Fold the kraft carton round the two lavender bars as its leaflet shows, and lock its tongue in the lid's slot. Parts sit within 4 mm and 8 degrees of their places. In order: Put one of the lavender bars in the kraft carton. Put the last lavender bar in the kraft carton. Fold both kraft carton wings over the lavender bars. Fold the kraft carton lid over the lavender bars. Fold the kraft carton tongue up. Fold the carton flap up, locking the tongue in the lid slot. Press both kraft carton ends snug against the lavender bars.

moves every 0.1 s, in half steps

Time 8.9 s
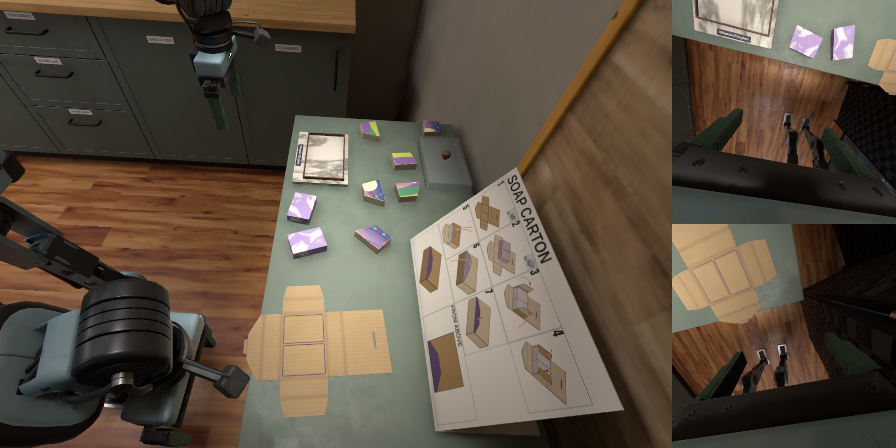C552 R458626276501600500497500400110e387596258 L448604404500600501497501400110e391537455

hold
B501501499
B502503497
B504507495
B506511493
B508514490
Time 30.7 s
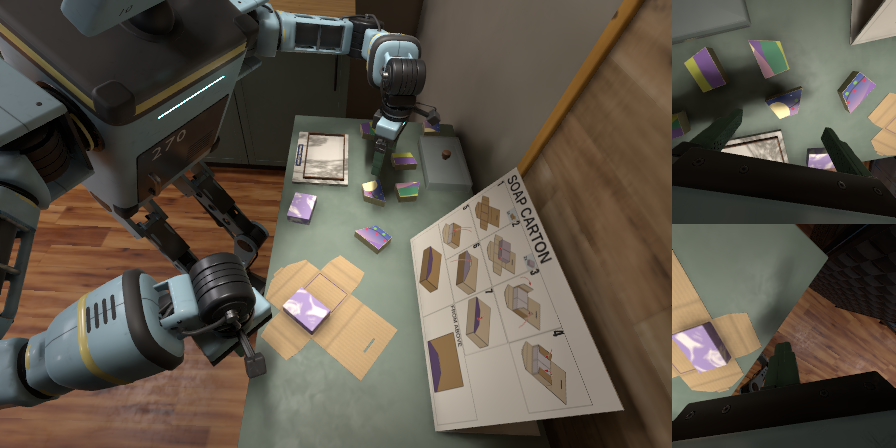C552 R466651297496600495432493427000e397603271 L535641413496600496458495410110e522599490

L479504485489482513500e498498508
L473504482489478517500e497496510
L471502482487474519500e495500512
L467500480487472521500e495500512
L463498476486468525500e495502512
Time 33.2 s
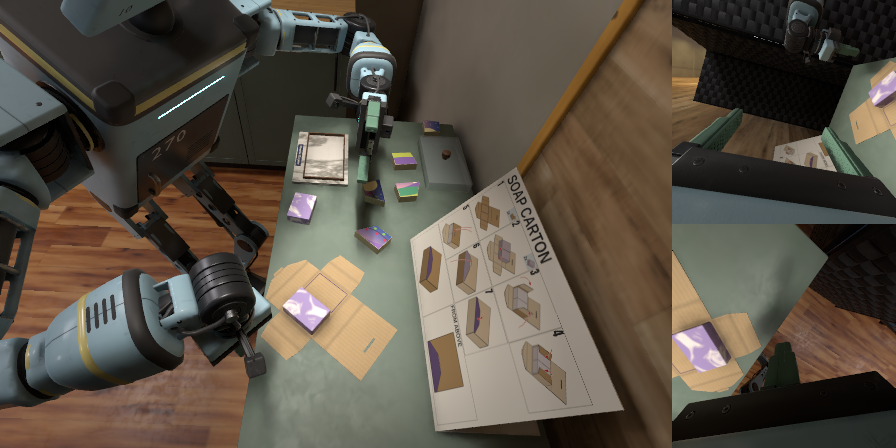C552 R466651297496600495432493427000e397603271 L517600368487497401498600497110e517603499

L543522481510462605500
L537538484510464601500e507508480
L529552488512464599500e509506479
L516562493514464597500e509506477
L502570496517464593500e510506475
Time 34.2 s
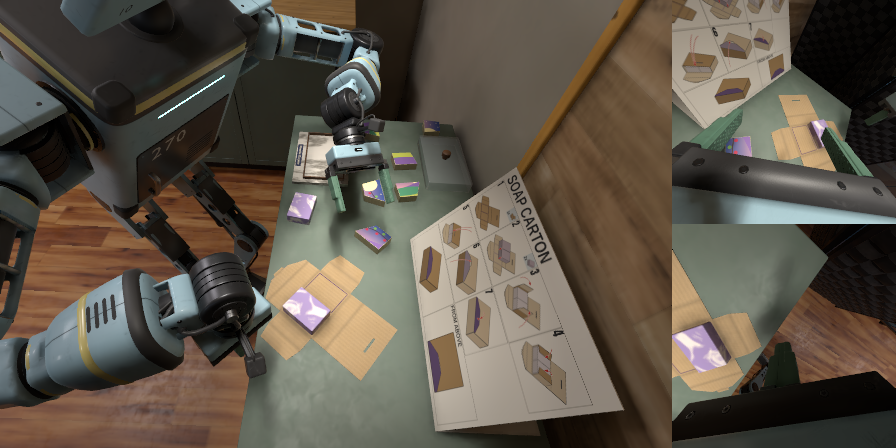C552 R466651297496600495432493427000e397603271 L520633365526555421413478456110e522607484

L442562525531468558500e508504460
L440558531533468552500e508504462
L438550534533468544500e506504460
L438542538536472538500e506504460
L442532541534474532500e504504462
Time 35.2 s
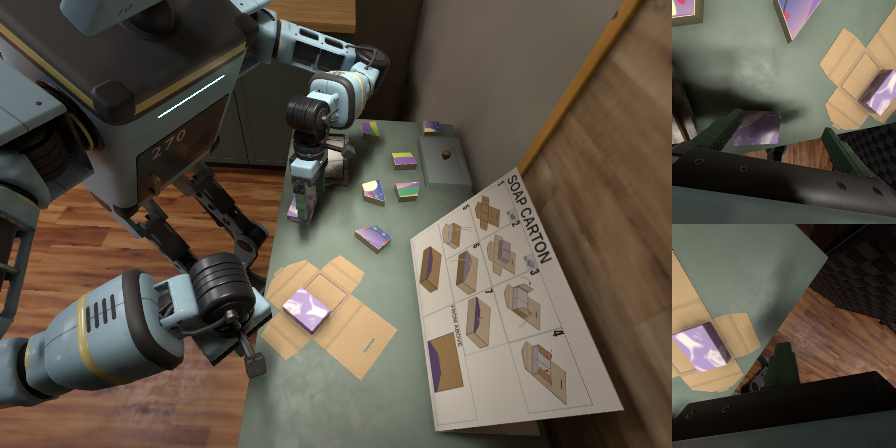C552 R466651297496600495432493427000e397603271 L490653386503598479470480407110e524609466

L474504535524488505500
L478500529520490503500
L482500525518492503500
L487500521514494503500
L489498515510496501500
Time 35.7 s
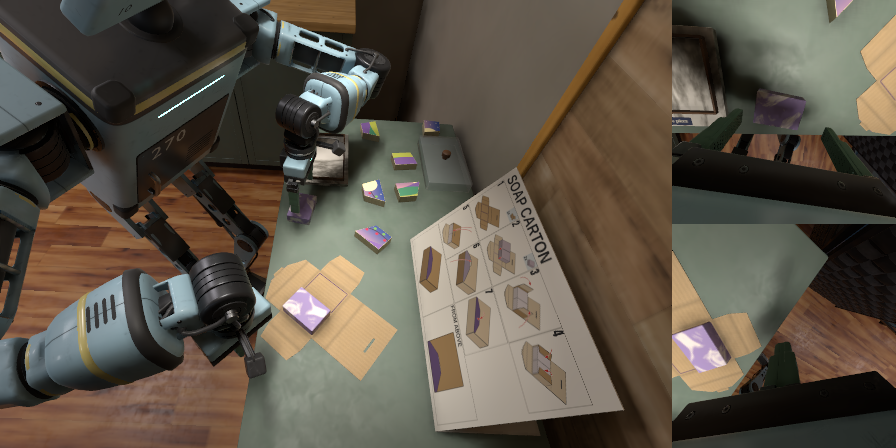C552 R466651297496600495432493427000e397603271 L485654394500600497480497402110e524609461

L493498510508496500500
L498500504
hold
hold
L500534502500502500492
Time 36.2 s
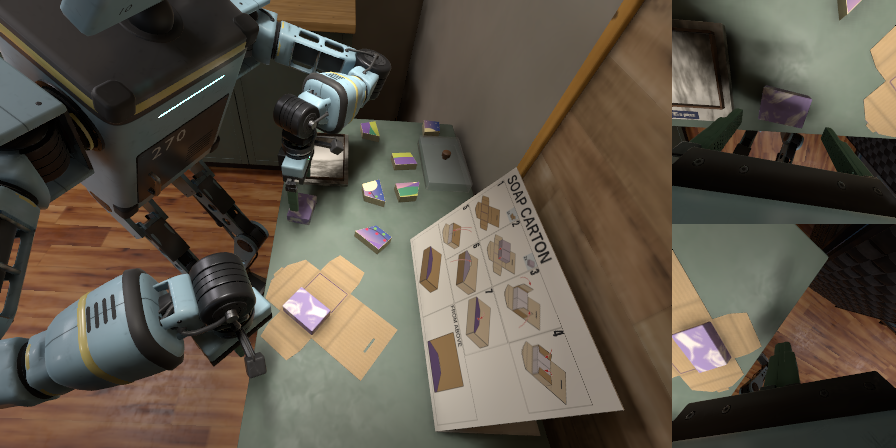C552 R466651297496600495432493427000e397603271 L484654395500600500481500402110e524609460

L500564500500504500500
L500560500
L502546500
L500540500
L500534500
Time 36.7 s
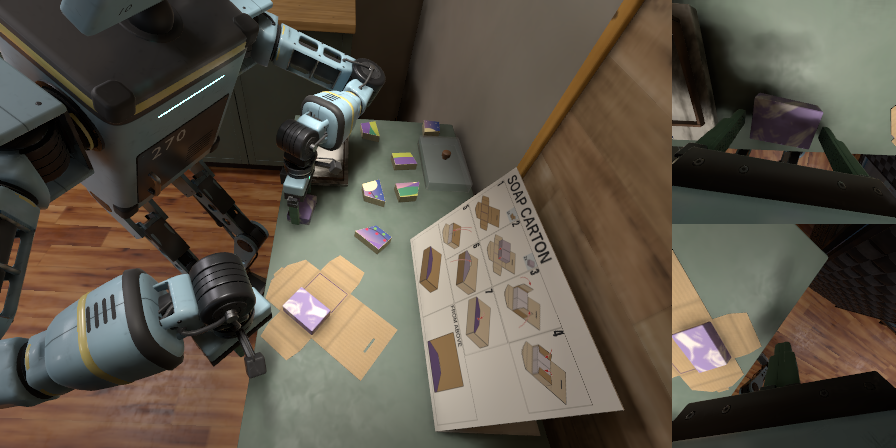C552 R466651297496600495432493427000e397603271 L483669395500600500480500402102e522617462

L500522500
hold
hold
L500498500500502500468
hold
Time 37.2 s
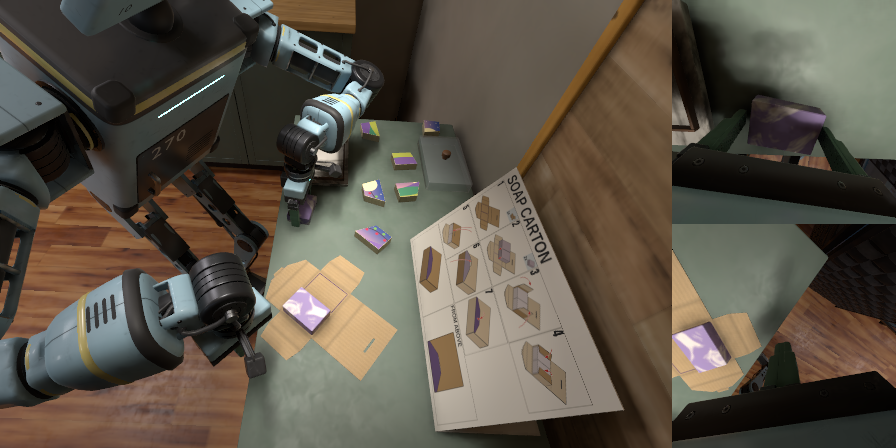C552 R466651297496600495432493427000e397603271 L484670395500600500479500402100e521618463

hold
hold
hold
hold
L500458498
L502416492500496500500
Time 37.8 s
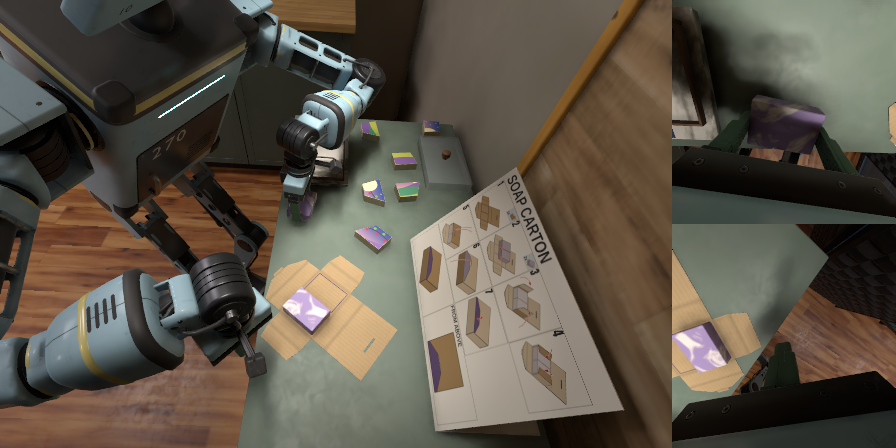C552 R466651297496600495432493427000e397603271 L484667395500600500479500402084e522617462

L507410476500484500500
L510426461500472500500e515446455
R500500500 L513446445500466500500e513442449
L518464437500466500500e503462446
L518482433500466502500e495484448
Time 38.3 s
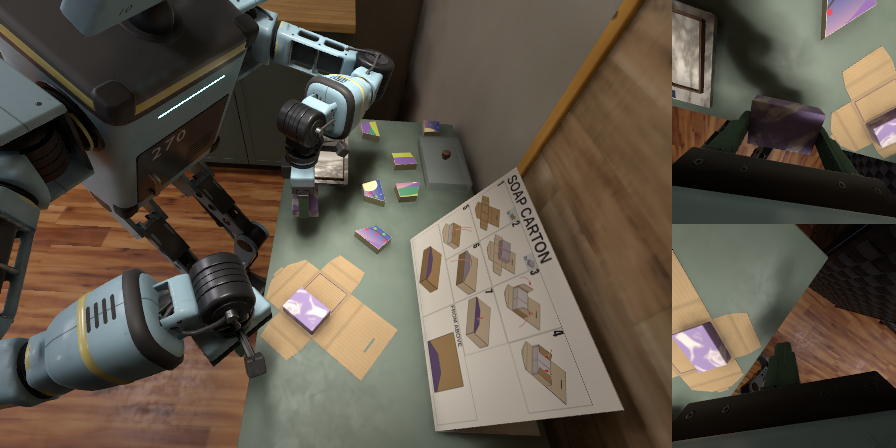C552 R466651297496600495432493427000e397603271 L488649382500600501507501400084e525604450

L520492429498466500500
L520498427498464500500
L520500427498464500500
L522500427498466498500
L522498425500466498500
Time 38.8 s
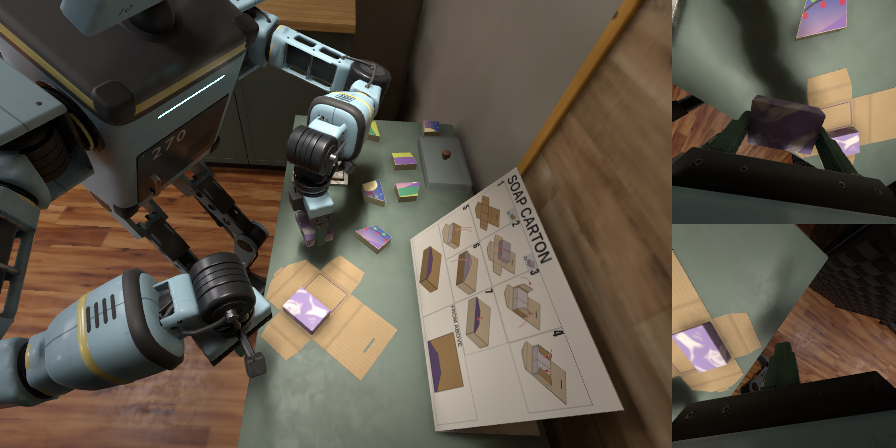C552 R466651297496600495432493427000e397603271 L494648361500600500540500408084e521603435

L520500427500466500500
L520506429498466500500
L520516431498464500500
L520526435498464498500
L518540441498466498500
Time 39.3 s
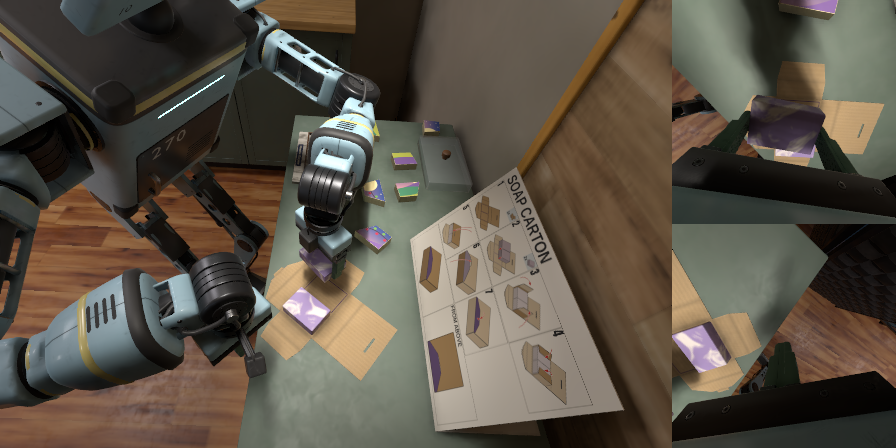C552 R466651297496600495432493427000e397603271 L499651344500600500566500425084e514604419

L515546449498470500500e472510460
L510530473500482500500
L504508492500494498500
hold
hold
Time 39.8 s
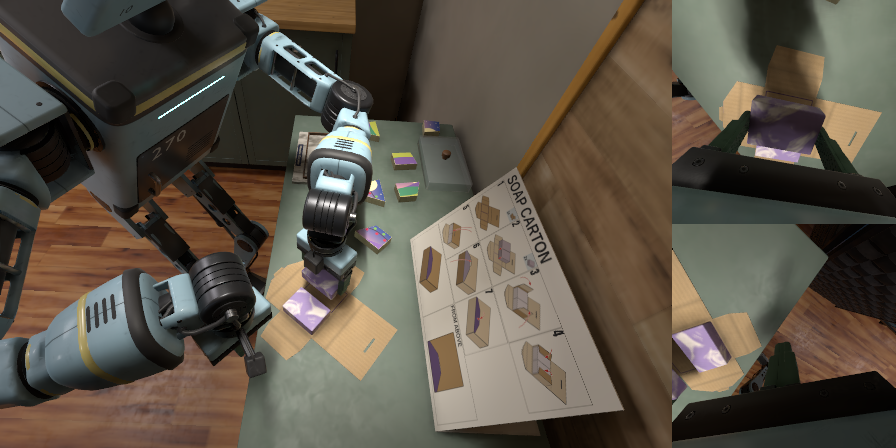C552 R466651297496600495432493427000e397603271 L501658337500600500576500436084e510605414

L502526494
L503550490500498500500
L502550494
L500538496498500500500
L500528500
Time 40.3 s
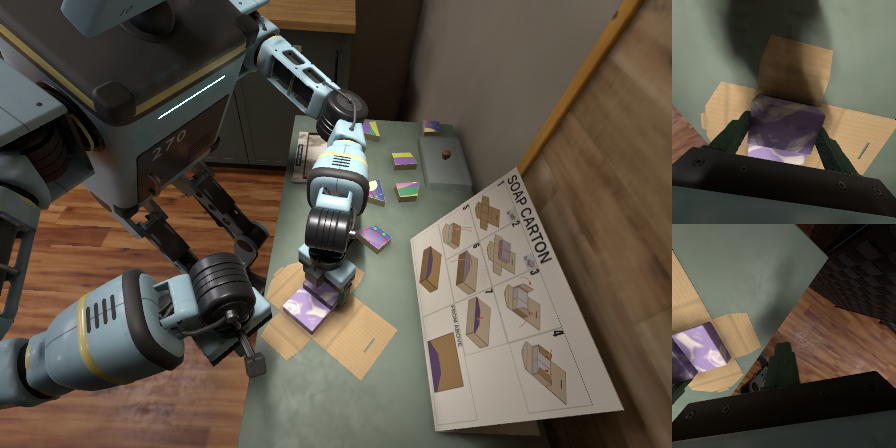C552 R466651297496600495432493427000e397603271 L501669335500600500577500436084e507610413

L500522500500500500515
L500510500
L498504500
hold
hold
hold
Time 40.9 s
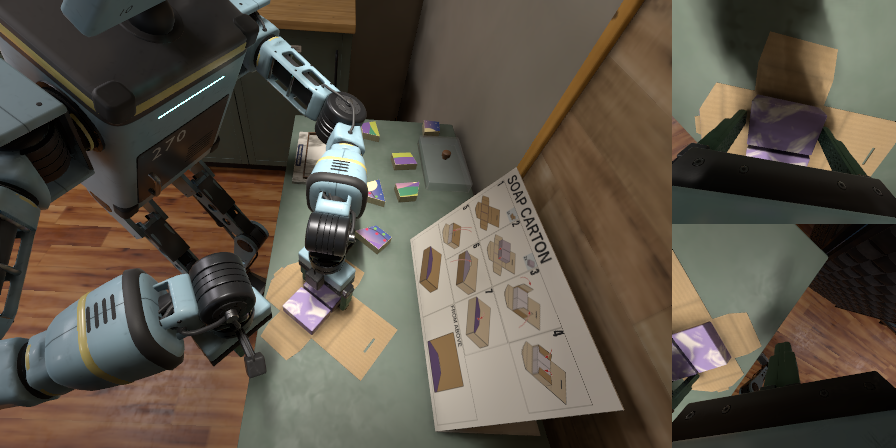C552 R466651297496600495432493427000e397603271 L501671335500600500577500436099e507612413

R504502500 L500460500
R510504501 L502428502500502500500e516460503
R514504501 L507446510500516500500
R514504501 L511484519502530500460
R514504501 L515500523502534500460
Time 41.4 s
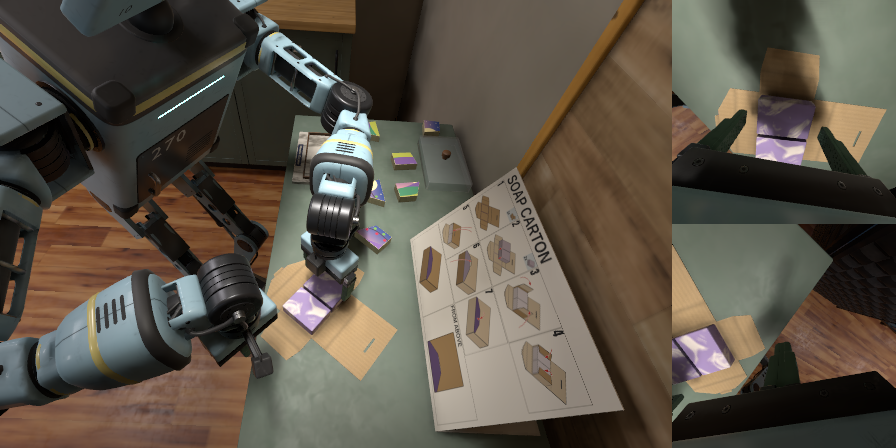C552 R468652297496600495432493427000e399604271 L502661338500600500569500428097e510606415

R514504501 L515500523502536500460
R512504501 L515500523502536500460
R512504503 L513500523502534500460
R514504503 L515500523502534500460
R514506501 L515500523502536500461
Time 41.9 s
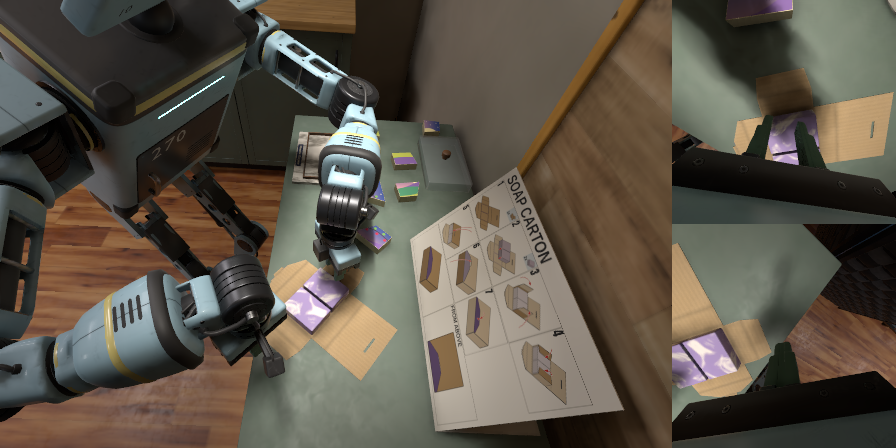C552 R472653297496600495432493427000e403605272 L506661344500600502541501409025e514606420

R512506501 L515500523502536500500
R512508501 L515500521502534500500
R510508501 L515500521502534500500e513488519
R510510501 L515500523502536500500
R508510500 L515500523502534500500
